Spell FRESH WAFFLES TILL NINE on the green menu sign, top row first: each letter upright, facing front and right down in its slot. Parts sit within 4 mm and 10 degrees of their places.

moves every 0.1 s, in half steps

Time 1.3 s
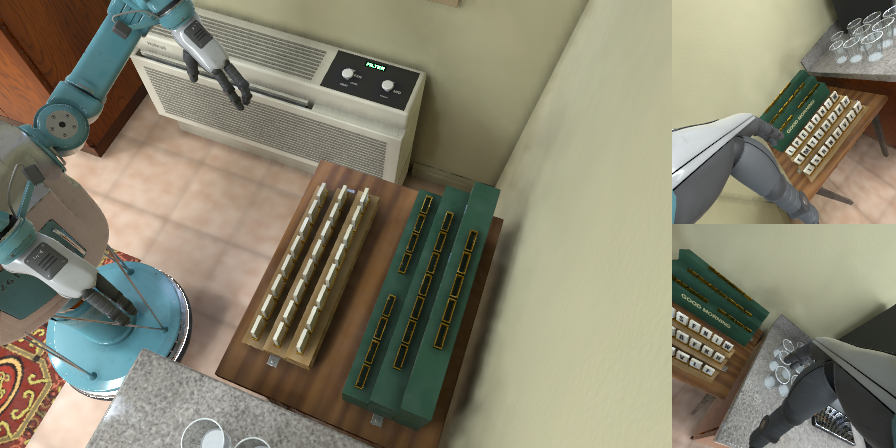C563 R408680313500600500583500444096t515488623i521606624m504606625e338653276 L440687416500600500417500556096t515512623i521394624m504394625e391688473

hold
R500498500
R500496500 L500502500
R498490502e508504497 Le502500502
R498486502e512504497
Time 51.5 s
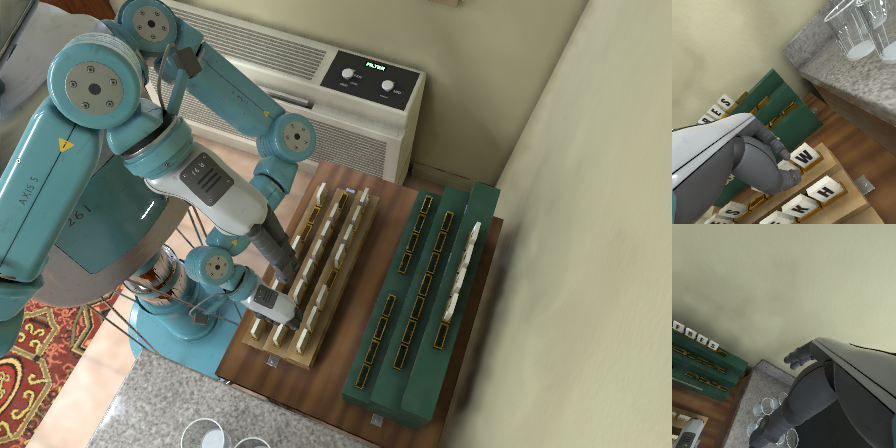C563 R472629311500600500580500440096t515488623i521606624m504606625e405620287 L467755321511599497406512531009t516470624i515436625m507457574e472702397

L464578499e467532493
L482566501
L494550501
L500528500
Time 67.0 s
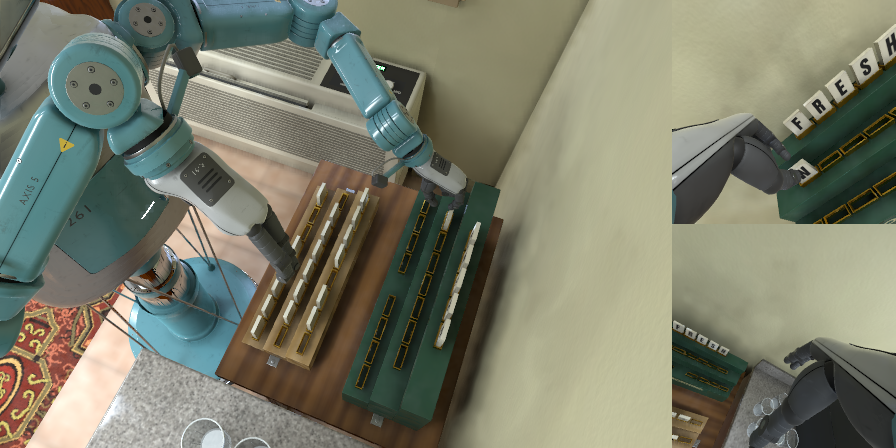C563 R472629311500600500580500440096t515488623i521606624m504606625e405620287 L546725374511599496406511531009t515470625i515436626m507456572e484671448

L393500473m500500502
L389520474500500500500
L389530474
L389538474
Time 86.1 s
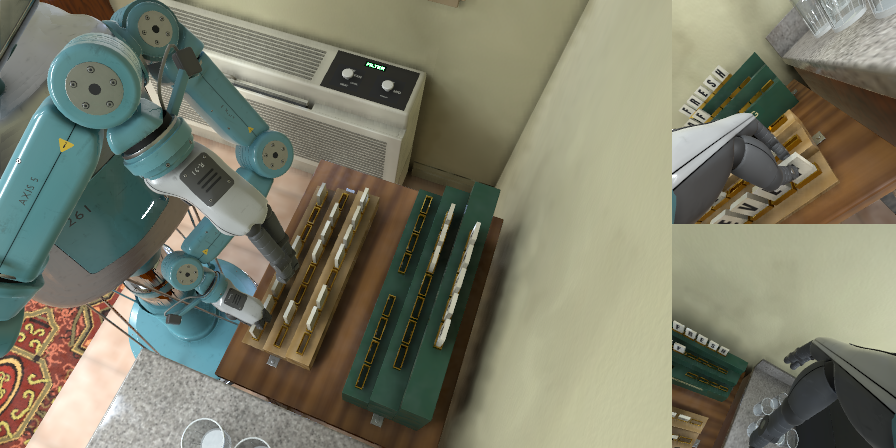C563 R472629311500600500580500440096t515488623i521606624m504606625e405620287 L451772327512599496406513531000t515464624i517446626m507456571e460713397

L512430502t501490497m500500497e528478500
L525414504m500500497e538470500
L541404506e546464507
L558404508m500500497e549458515
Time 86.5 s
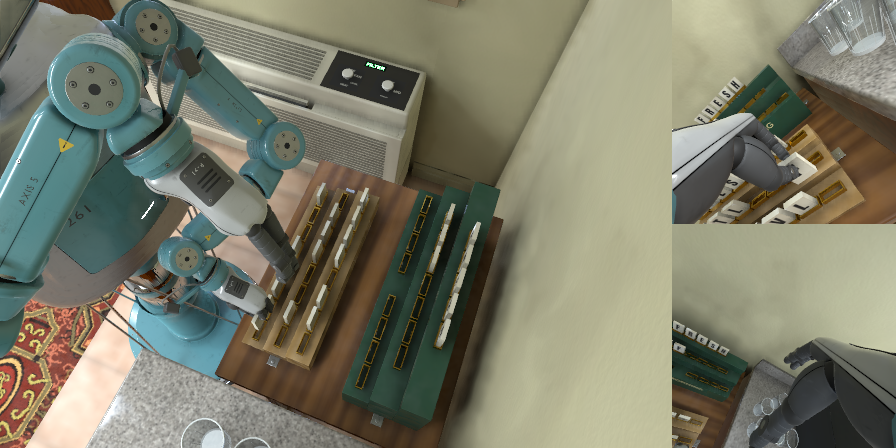C563 R472629311500600500580500440096t515488623i521606624m504606625e405620287 L455757327512599496406513531000t515464624i517446626m507456567e467707398

L572410510e552454521
L583420512m500500497e551452529
L589430513e548450535
L595436512
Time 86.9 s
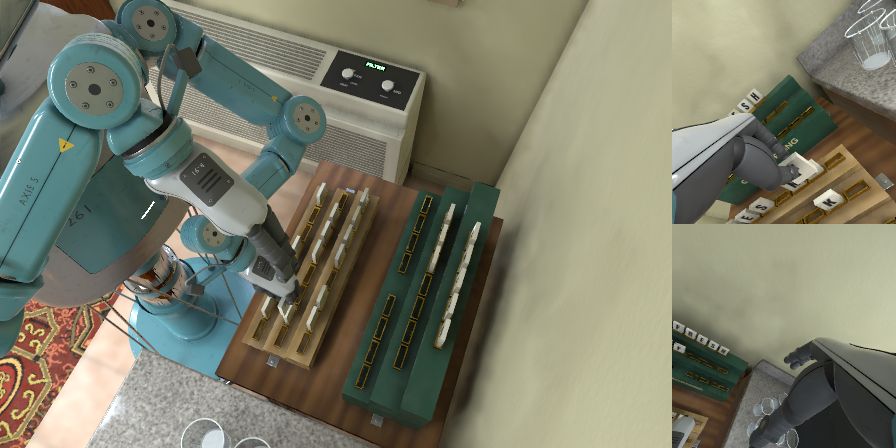C563 R472629311500600500580500440096t515488623i521606624m504606625e405620287 L473737330512599496406512531000t515464624i517446626m507456564e478697404

L601444513
L605452515
L608458517
L610464516
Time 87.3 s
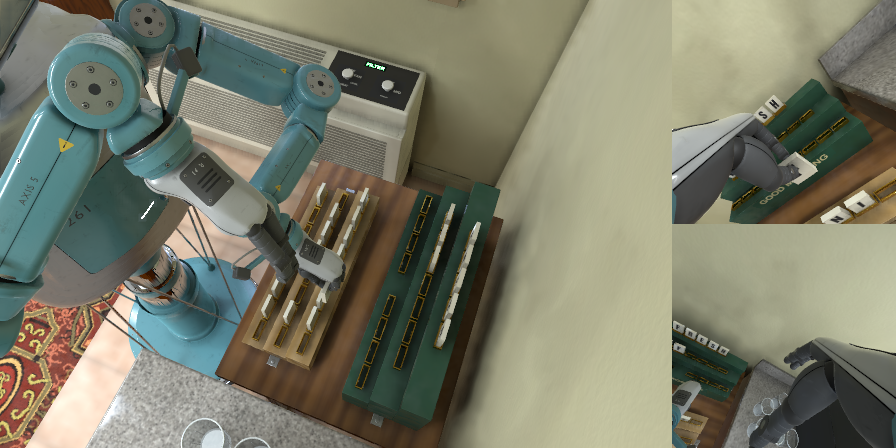C563 R472629311500600500580500440096t515488623i521606624m504606625e405620287 L494726333512599496406512531000t515464624i517446626m507456563e485688413

L612470516e520460538
L613478516e517462530
L616488517
L614502518
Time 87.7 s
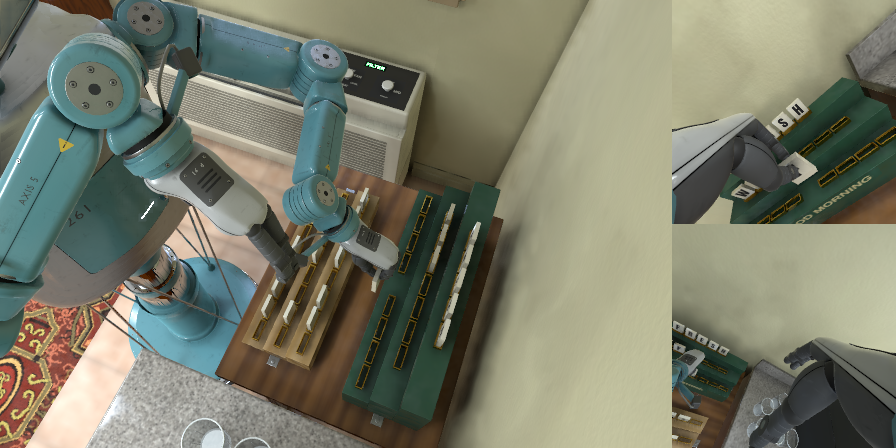C563 R472629311500600500580500440096t515488623i521606624m504606625e405620287 L515722336512599497406512531000t515464624i517446626m507456563e488680420

L612516516
L595532514
L568544510
L539548506
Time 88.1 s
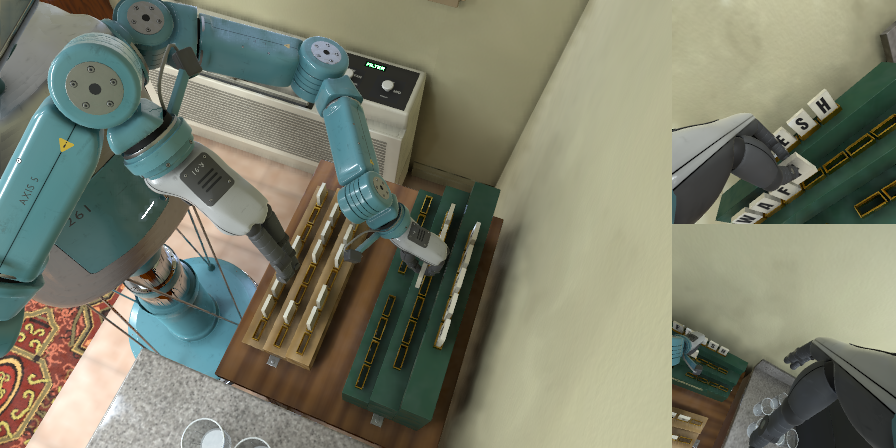C563 R472629311500600500580500440096t515488623i521606624m504606625e405620287 L536726339511599497406512531000t515464624i517446626m507456563e488680419

L516542502
L502528500
hold
hold
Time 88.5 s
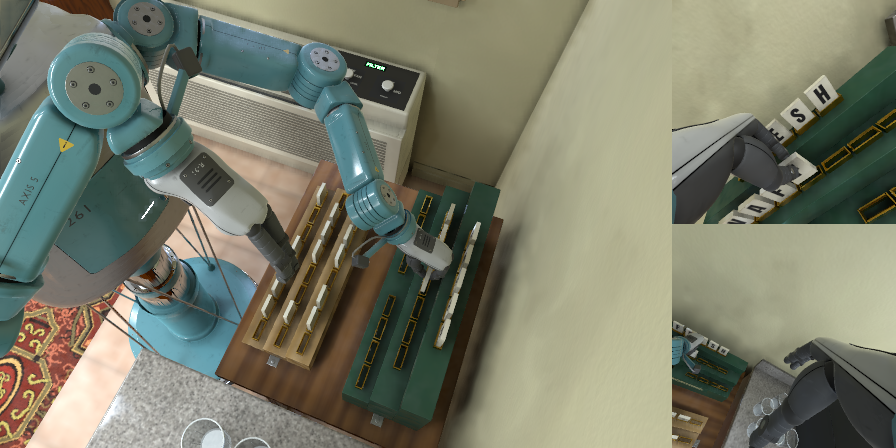C563 R472629311500600500580500440096t515488623i521606624m504606625e405620287 L540733340512599496406512531000t515464624i517446626m507456563e487682419

hold
hold
L500502500
L502506500
L502510500
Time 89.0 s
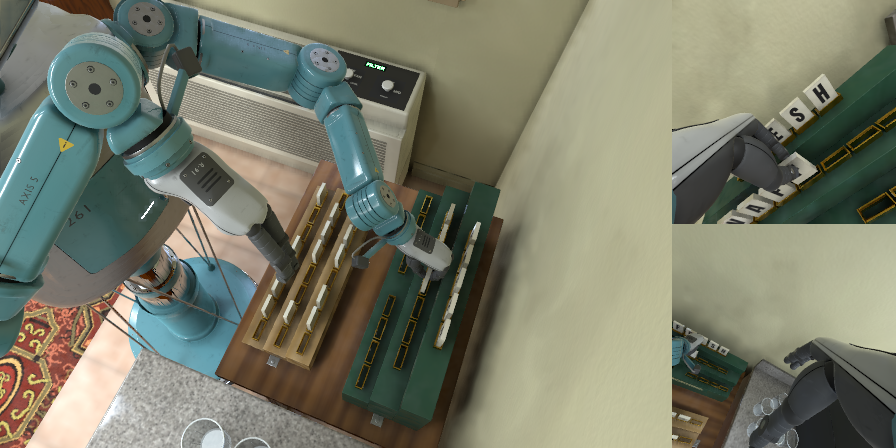C563 R472629311500600500580500440096t515488623i521606624m504606625e405620287 L540734340512599496406512531000t515464624i517446626m507456563e487683419

L500512500
L500512500
L500512500
L500512500
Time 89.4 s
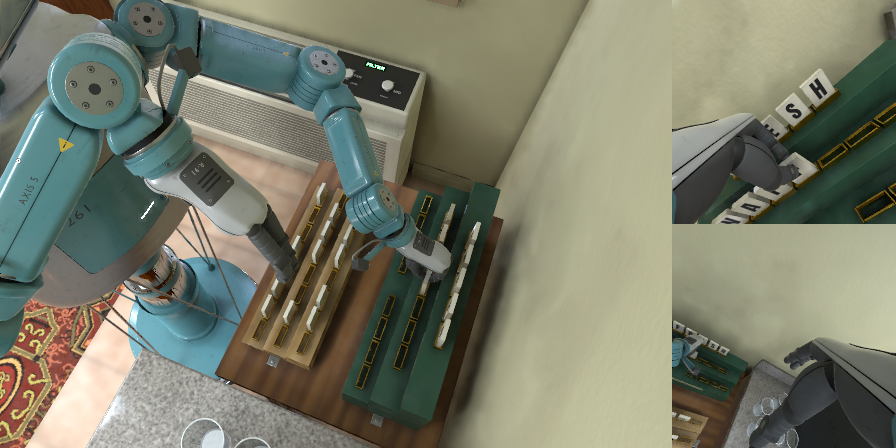C563 R472629311500600500580500440096t515488623i521606624m504606625e405620287 L540736340512599496406512531000t515464624i517446626m507456563e487684418

L500512500t502490497m500499499
L500508500
hold
hold
Li501509497
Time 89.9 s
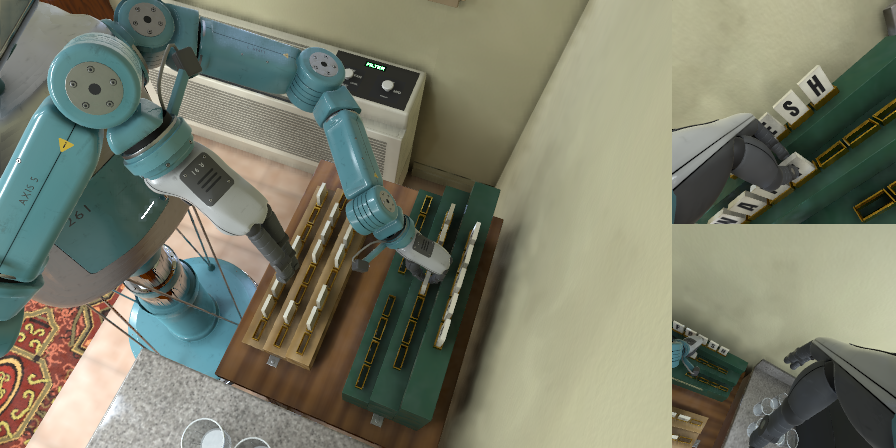C563 R472629311500600500580500440096t515488623i521606624m504606625e405620287 L540738340512599496406512531000t516464624i517446626m507455563e486684418

L500502500t501496499i501504499
Lt500501500i501500500
L500500500i500499500
L500496500t500502500i499499500
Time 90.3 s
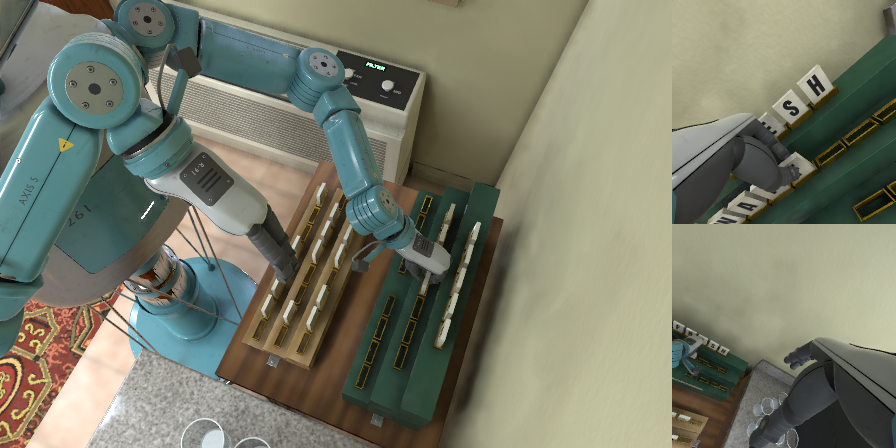C563 R472629311500600500580500440096t515488623i521606624m504606625e405620287 L540738340512599496406512531001t516466624i517445626m507455563e486684418

L500494500t500502500i499498500
L500486500t500504500i499496500
L498478500t500505500i499492499m500501505e507484503
L496460499t500503500m500501504
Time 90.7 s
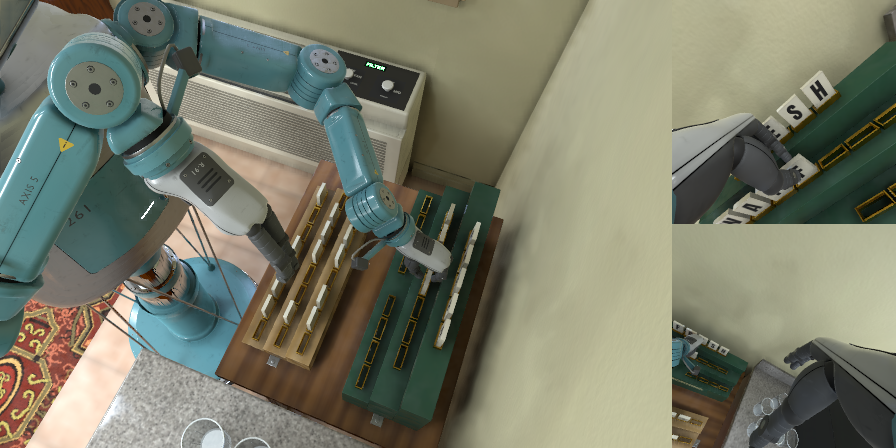C563 R472629311500600500580500440096t515488623i521606624m504606625e405620287 L540734340512599496406512531008t515470624i516439625m507456565e487683418

L490446499t500501500m500501507
L460444500t500499500m500500504
L429452498m499499504
L405472500m500500502
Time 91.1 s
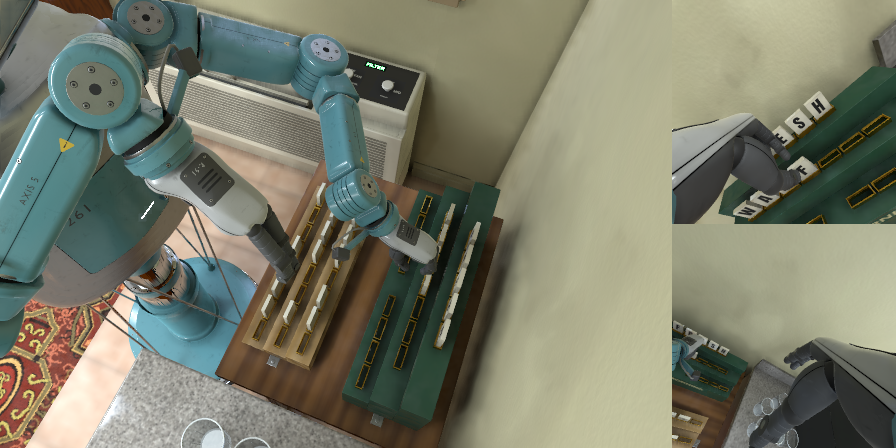C563 R472629311500600500580500440096t515488623i521606624m504606625e405620287 L530724339512599496406513531009t515470624i515436625m506456571e488680421

L391494500m500500502
L387512499m500500502e494516503
L387524499m500500502
L389532498
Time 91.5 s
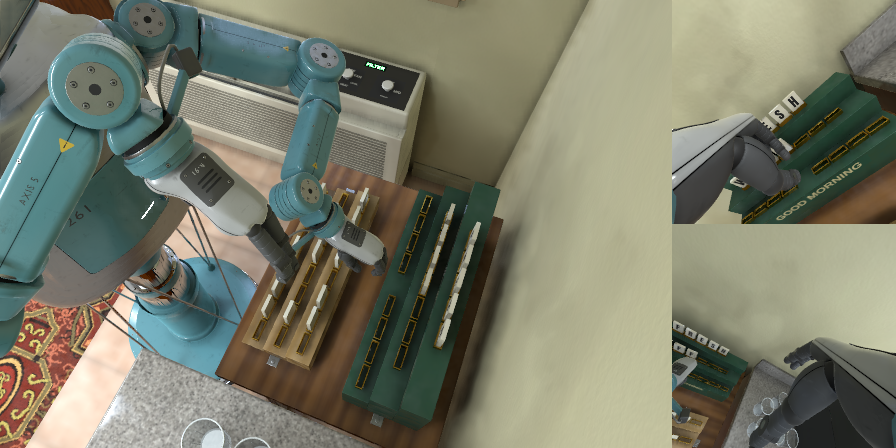C563 R472629311500600500580500440096t515488623i521606624m504606625e405620287 L506726339512599496406513531009t515470624i515436625m507456573e487683423

L389538498m500500502
L393544498
L394550497e476544473
L399556499e473544470
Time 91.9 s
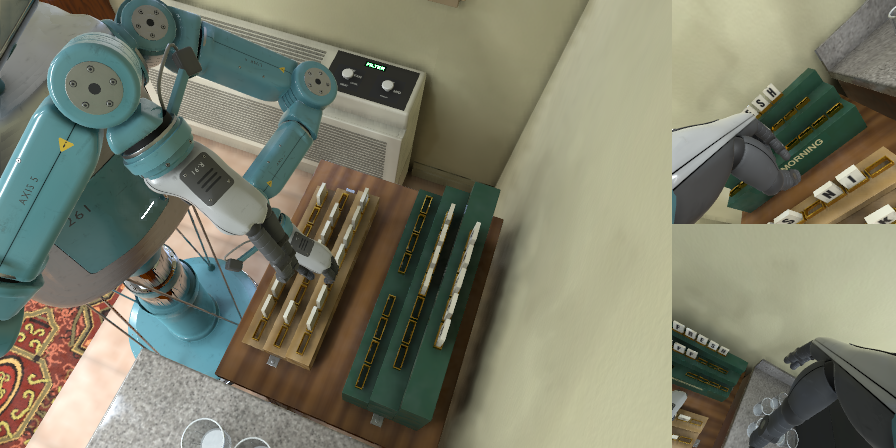C563 R472629311500600500580500440096t515488623i521606624m504606625e405620287 L484736339512599496406513531009t515470624i515436625m507456574e482692418

L403562498
L407570500
L413574499
L423584499
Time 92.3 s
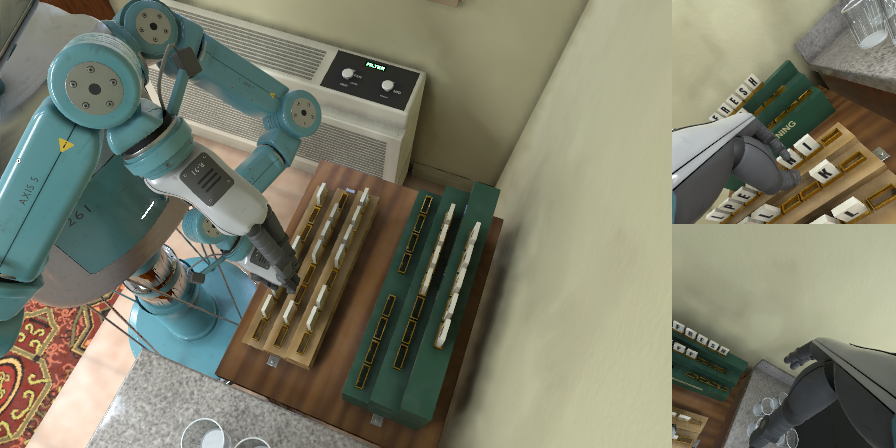C563 R472629311500600500580500440096t515488623i521606624m504606625e405620287 L465750339512599496406513531009t515470624i515436625m507456575e474703412

L435590499e457542484
L454588501e464532489
L472582500e471526496
L488568500e478518499
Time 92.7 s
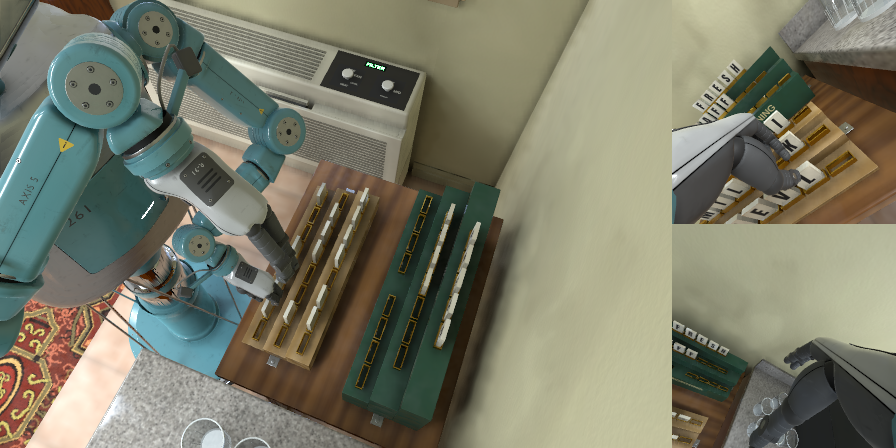C563 R472629311500600500580500440096t515488623i521606624m504606625e405620287 L456769339512599496406513531009t515470624i515436625m507456575e466711410

L496550501
L500526500
L500510500
hold
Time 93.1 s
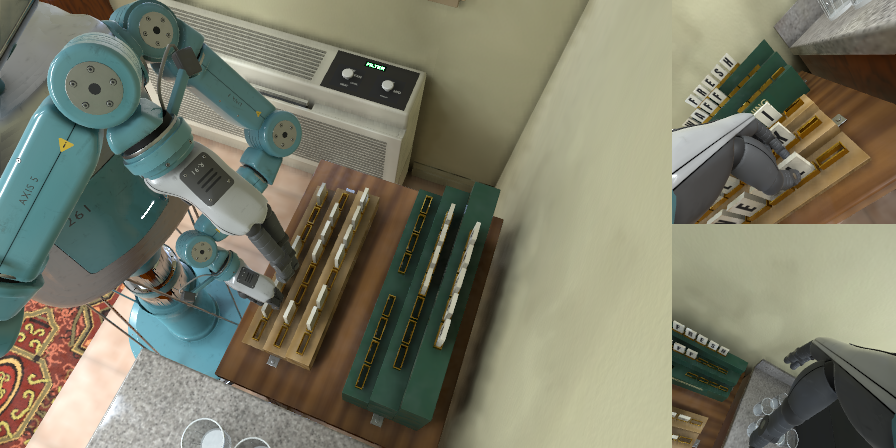C563 R472629311500600500580500440096t515488623i521606624m504606625e405620287 L456773339512599496406513531009t515470624i515436625m507456575e463713410

hold
Lt500498500i500501500
Lt499496500i500504500
hold
Lt500496500i501504500
Lt500496500i500504500
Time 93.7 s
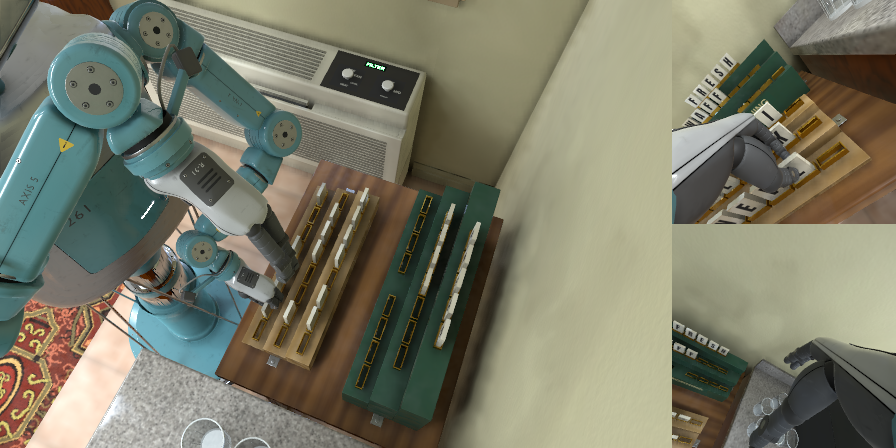C563 R472629311500600500580500440096t515488623i521606624m504606625e405620287 L456773339512599496406512531003t515466624i516440625m507456575e463713410

Lt500496500i500504500
Lt500496500i500504500
Lt500501500i500502500
Lt501497499i501504499m500500499
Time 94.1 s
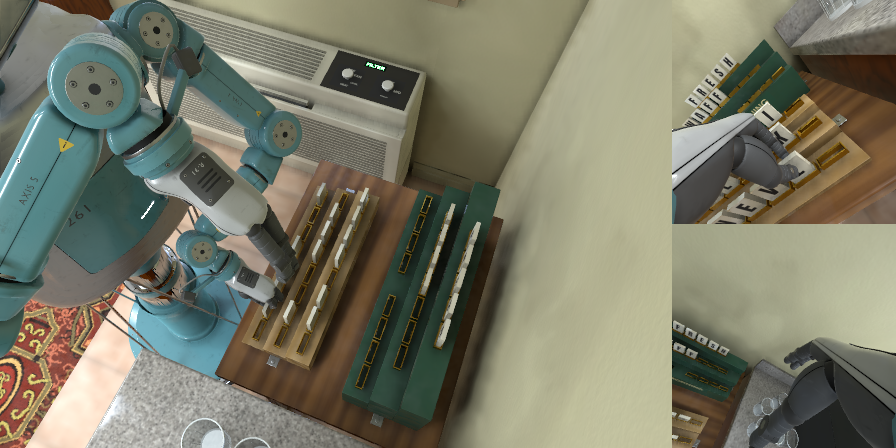C563 R472629311500600500580500440096t515488623i521606624m504606625e405620287 L456773339512599496406512531000t515463625i516443626m507456575e463712410

Lt501493497i501507497m500500497
L500498500t501489496i501509496
L500484500i501508497m500500497
L502466500m500500497
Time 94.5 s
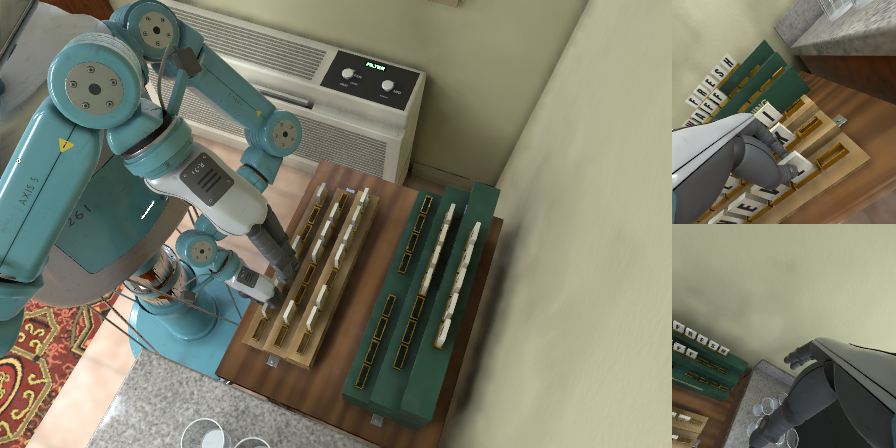C563 R472629311500600500580500440096t515488623i521606624m504606625e405620287 L456773339512599496406512531000t515462624i516444625m507456572e464712410

L506442499m500500497
L514424498m500500497e528478498
L530414496e536468499
L547410493i502509497m500500497e540460500
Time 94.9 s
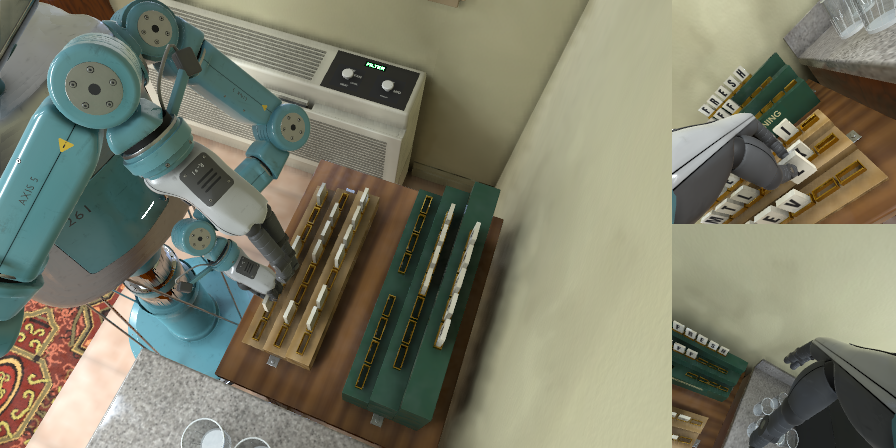C563 R472629311500600500580500440096t515488623i521606624m504606625e405620287 L458760339512599496406513531000t515462624i516444625m507456568e469708410

L563414491e543456504
L577424489m500500497
L587436487
L593444486m500500497
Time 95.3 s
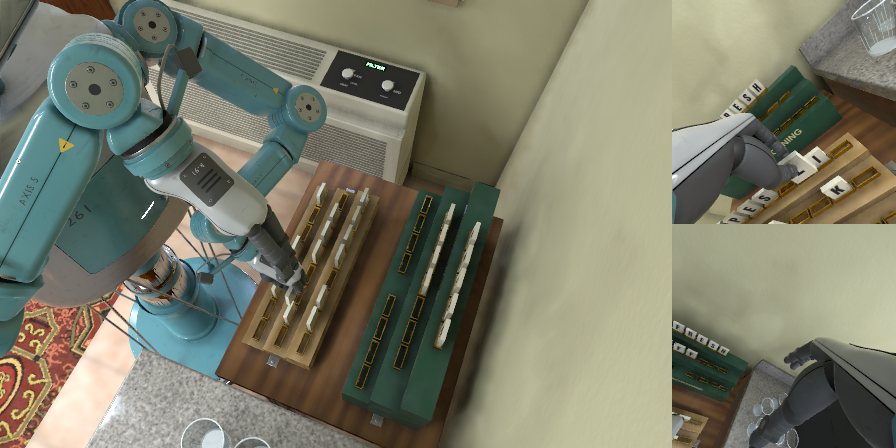C563 R472629311500600500580500440096t515488623i521606624m504606625e405620287 L475741336512599496406512531000t515462624i517444625m507456565e477699412

L599454485
L603462485e530454514
L607468486
L607474484
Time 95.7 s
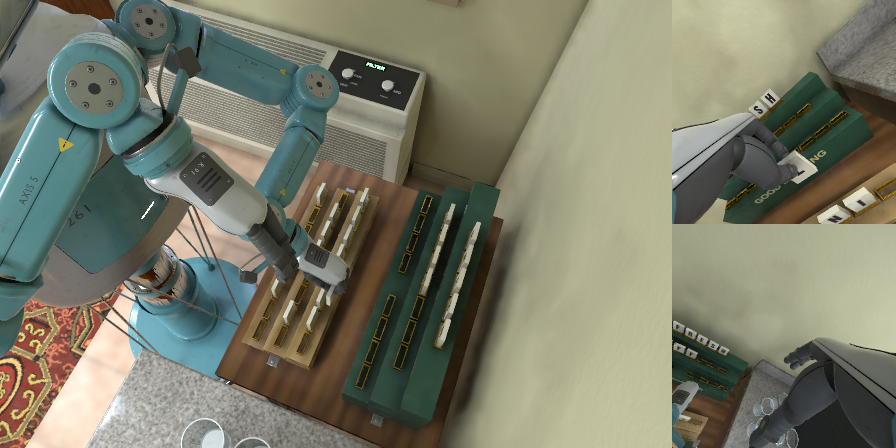C563 R472629311500600500580500440096t515488623i521606624m504606625e405620287 L496733333512599497406512531000t515462624i517444625m507456563e484690414

L607482484
L609486484
L609492486
L607498486e509478480
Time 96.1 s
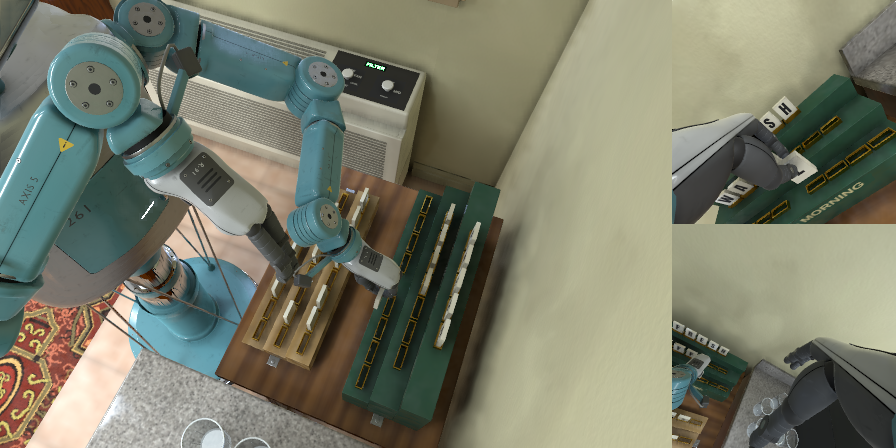C563 R472629311500600500580500440096t515488623i521606624m504606625e405620287 L519730330511599497406512531000t515462624i517444625m507456563e486685413

L591506487e507482477
L571512490
L544518494
L522518497
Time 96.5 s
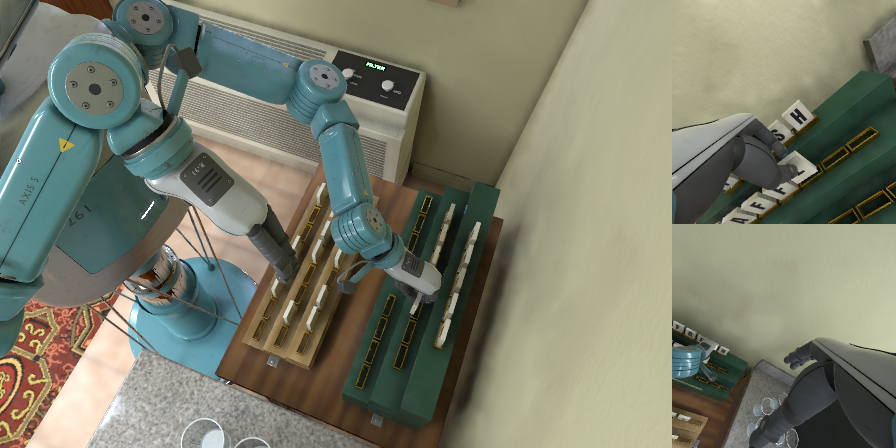C563 R472629311500600500580500440096t515488623i521606624m504606625e405620287 L534732328511599496406512531000t515462624i517444625m507456563e487682408

L508512499t502491498m500499500
L500506500
hold
hold
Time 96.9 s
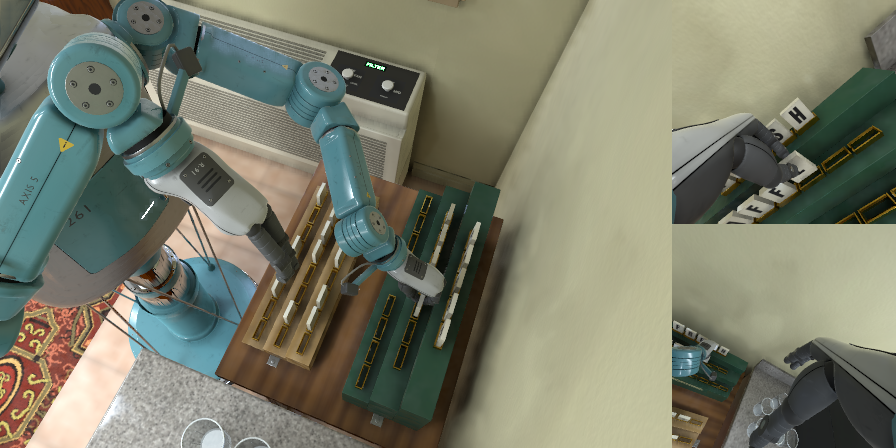C563 R472629311500600500580500440096t515488623i521606624m504606625e405620287 L535733327512599496406512531000t516462624i517444625m507455563e486683408

hold
L500502500
L498506502500500502500
L498510502
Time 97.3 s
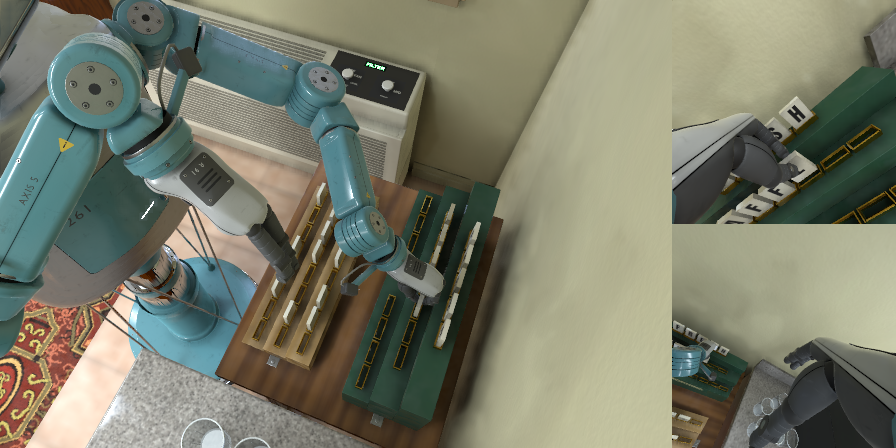C563 R472629311500600500580500440096t515488623i521606624m504606625e405620287 L535734328511599496406512531000t516462624i517444625m507455563e486683408

L500510502
L500512500
L500512498
L498512498
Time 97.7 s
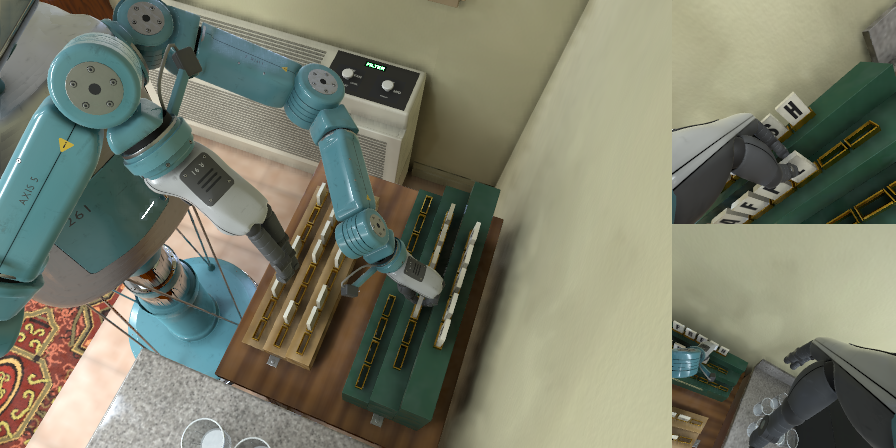C563 R472629311500600500580500440096t515488623i521606624m504606625e405620287 L535737328511599496406511531000t516462624i517444625m507455563e486684408

L500510500
L500508500
L500504500
hold
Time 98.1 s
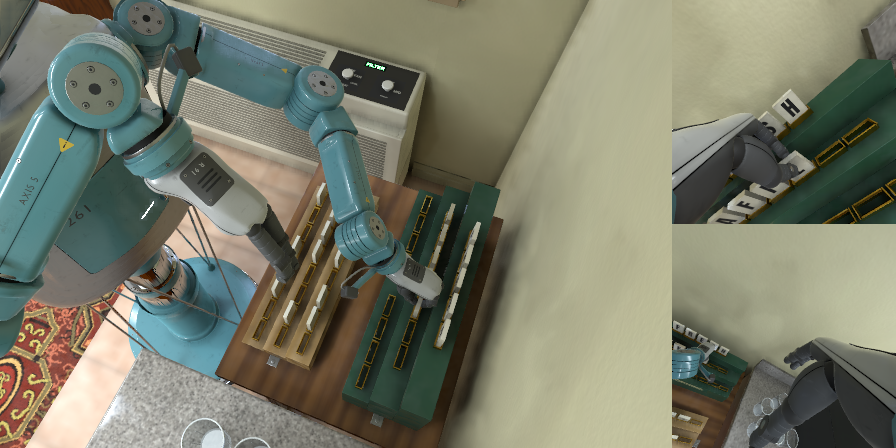C563 R472629311500600500580500440096t515488623i521606624m504606625e405620287 L535738328511599496406512531000t516462624i517444625m507455563e485685408

hold
Lt501494498i500506498
L500502500t500499500i500501500
Lt500501500i500499500
L500500500t500501500i500499500
L500498500t500502500i500498500
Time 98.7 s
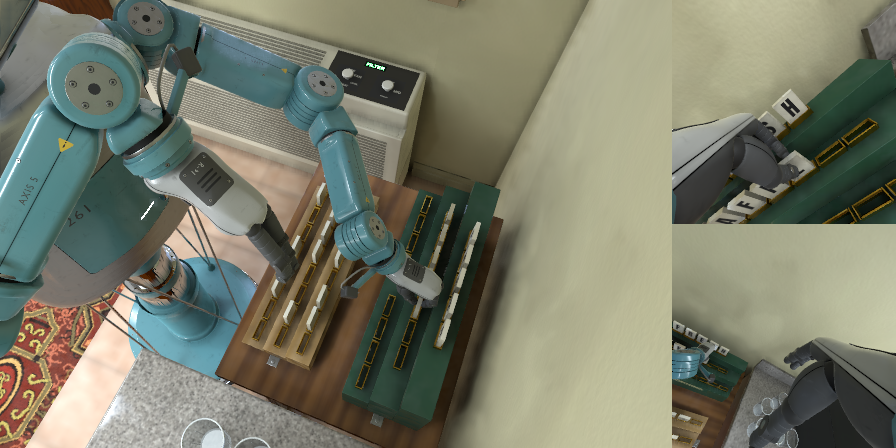C563 R472629311500600500580500440096t515488623i521606624m504606625e405620287 L535738328511599496406512531000t516463624i517442625m507455563e485685408

L500494500t500503500i500498500
L500486500t500506500i500495500m500500502
L500478502i499496500m500502506
L499462504m500501504
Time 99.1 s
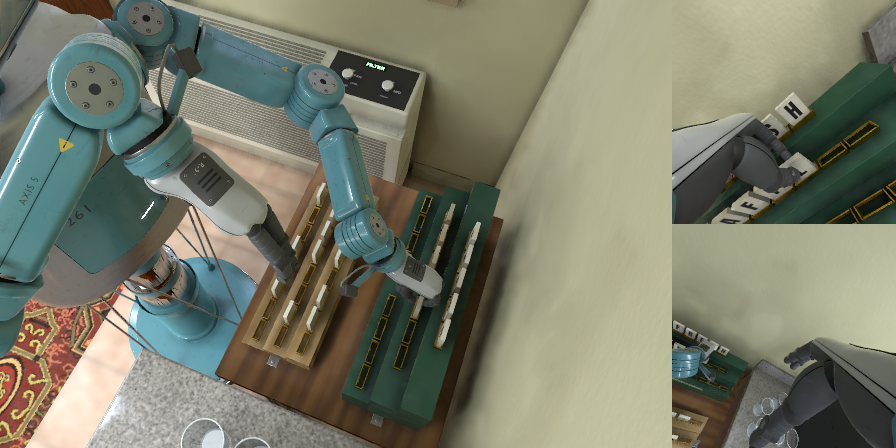C563 R472629311500600500580500440096t515488623i521606624m504606625e405620287 L535735328511599496406512531007t515468624i516438625m507456565e486684408

L494452511m500501506
L479454533m499500505
L460466556m499500505e508484568
L448486574e502488585
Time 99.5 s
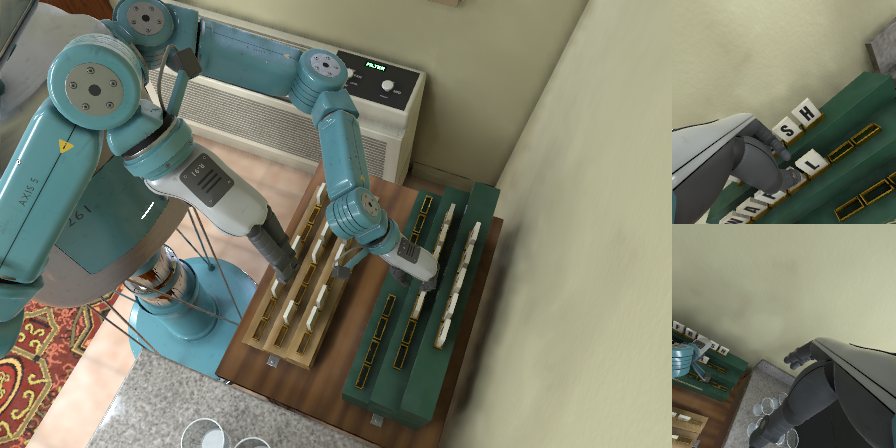C563 R472629311500600500580500440096t515488623i521606624m504606625e405620287 L531726334511599496406512531008t515470624i516437625m506457572e488681416

L444506583m500500502
L442522585
L442530583m500500501
L443540581
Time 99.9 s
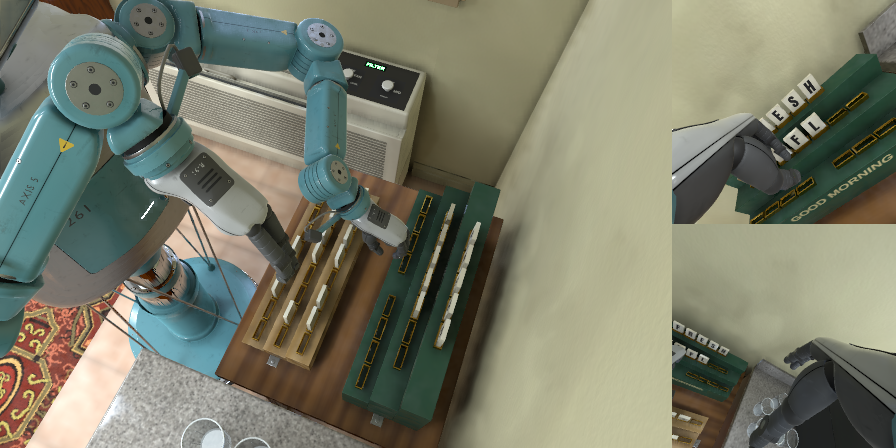C563 R472629311500600500580500440096t515488623i521606624m504606625e405620287 L519729351512599496406512531008t515470624i516437625m506457574e485681435

L445546579
L448554574
L452562570e474494558
L457572565e476498546
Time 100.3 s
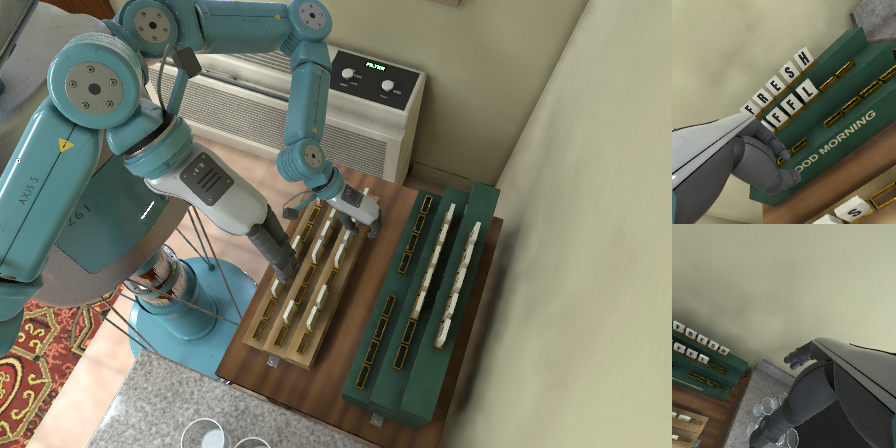C563 R472629311500600500580500440096t515488623i521606624m504606625e405620287 L508740367511599496406512531008t515470624i516437625m506457574e479681449

L464578556500500500500
L473578538
L483572523
L491562509
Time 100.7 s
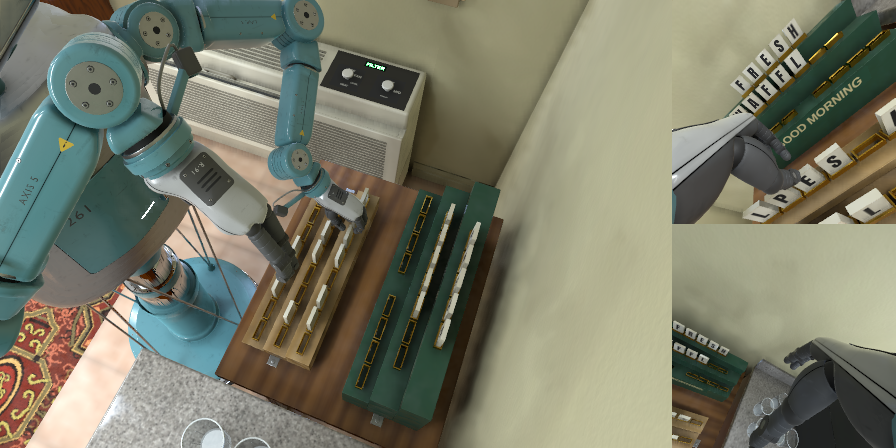C563 R472629311500600500580500440096t515488623i521606624m504606625e405620287 L502756376512599496406512531008t515470624i516437625m506457574e475684454

L496548503
L500526500
L500508500
hold
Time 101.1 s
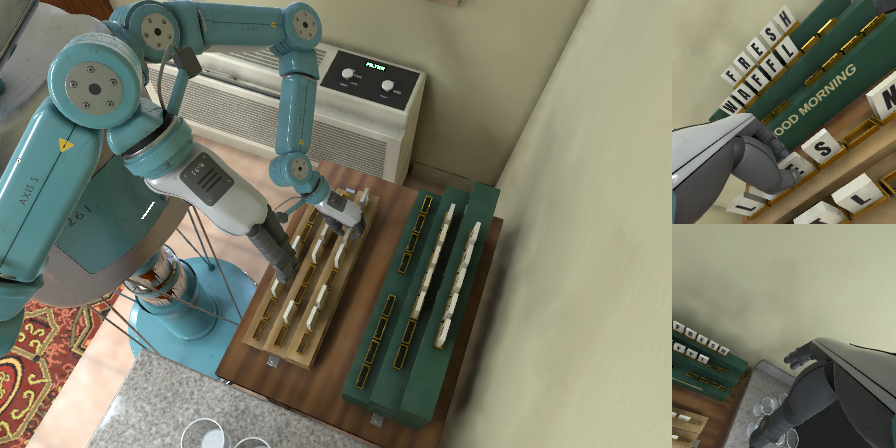C563 R472629311500600500580500440096t515488623i521606624m504606625e405620287 L501763376511599496406512531008t515470624i516437625m506457574e474687453

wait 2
Lt500495500i500505500
hold
Lt499495500i500505500
Lt500495500i501505500
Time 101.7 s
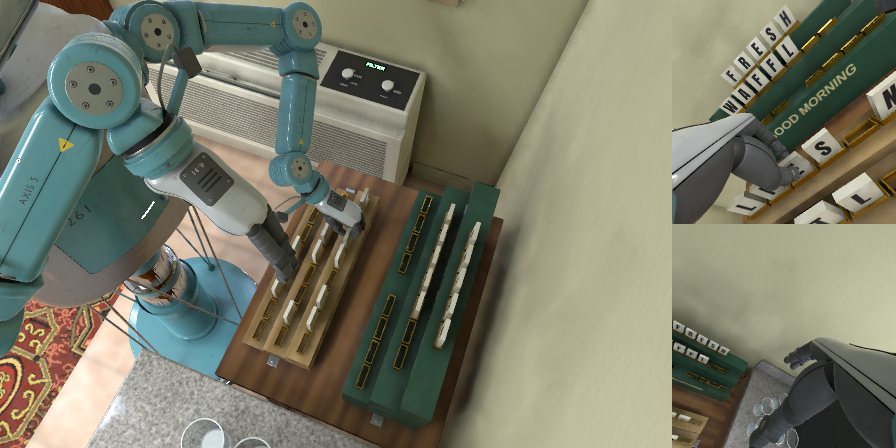C563 R472629311500600500580500440096t515488623i521606624m504606625e405620287 L501762376511599496406512531002t515466625i516441626m506457574e474687453

Lt500495500i501505500
Lt500499500
Lt500496498i500504498
Lt501492497i501508497m500500497
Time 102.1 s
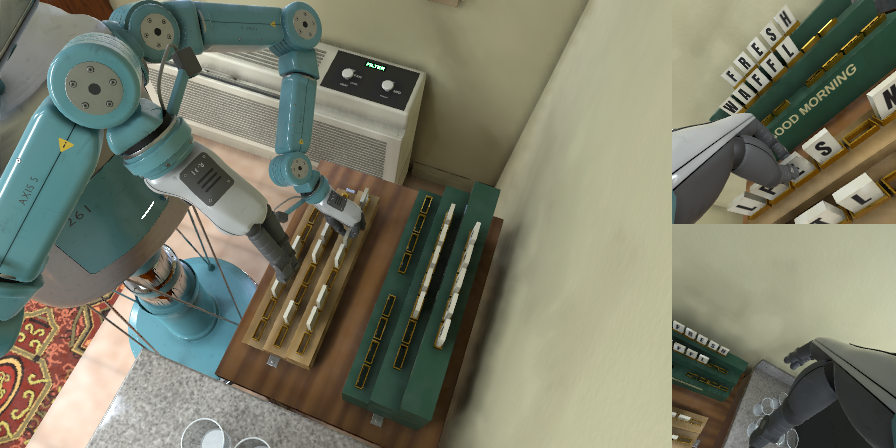C563 R472629311500600500580500440096t515488623i521606624m504606625e405620287 L501762376511599496406512531000t515464625i516444626m506457574e474687453

Lt501488496i501510496
Lm500500497
L500492500m500500497
L500476500m500500497
